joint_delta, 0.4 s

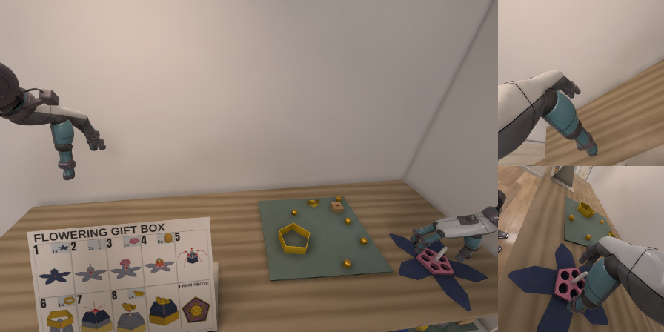R joints 33 84 -31 79 127 -64 -88, 539 -674 872, 0 -1 -100, 45 89 0, 93, tips 21 1 153, 34 114 154, 9 115 154. L joints 73 53 -23 110 56 -98 30, 714 370 1197, 0 0 -100, -100 0 0, 119, tips 22 14 152, 30 -130 154, 6 -130 154. Torso joints 494. Base. Head -6 33. Camera 195 -10 1480, 83 -9 -55, -11 -99 0

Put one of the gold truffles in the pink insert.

R509541522522524466530499t500500500i500501500m500500500 L500499499500499500500500 B500500500
